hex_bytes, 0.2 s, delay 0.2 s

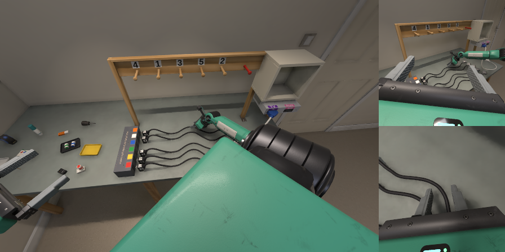R 32 767 684, -54 75 38, 57 -1 82, 38. L -354 332 155, 49 7 87, 86 16 -49, 110. Camera 802, 0 75 66, 100 0 0

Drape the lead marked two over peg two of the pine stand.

7FA7F5809800800800A778008007FF800800800000
